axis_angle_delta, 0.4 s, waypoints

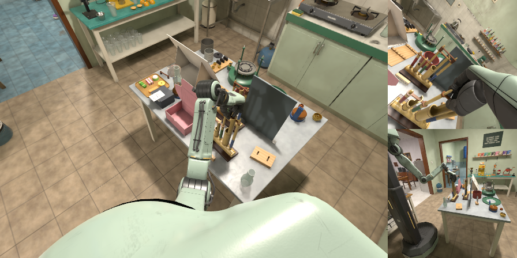R 408 -521 302, -16 -7 -98, 1 -100 7, 2, tips 19 44 148, 30 66 150, 9 66 149, -13 52 68. Base. Head -39 55. Camera 86 -46 974, 45 -36 -82, -63 -78 0

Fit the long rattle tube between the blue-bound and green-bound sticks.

position: 0.0 0.1 -0.5; gripper: 0.0; thumb: 0.2 1.6 -0.6; index: -0.2 -1.0 -0.4; middle: -0.1 -0.7 -0.3; ring: 0.0 0.0 0.0
base: 0.0 0.0 0.0
